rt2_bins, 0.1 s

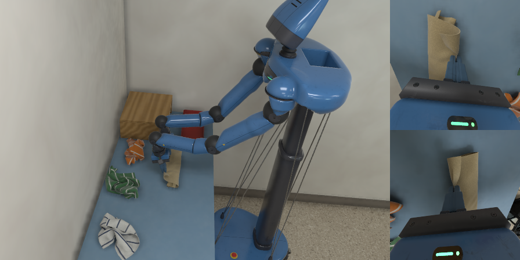R 554 -93 898, -22 0 -97, -97 0 22, 2. L 568 59 897, -23 0 -97, 97 0 -23, 3. Base. Camera 471 1508 2245, -3 -81 -59, -100 -3 9

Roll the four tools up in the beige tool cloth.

0 129 128 126 128 128 128 252 128 128 125 128 128 128 248 128 128 128
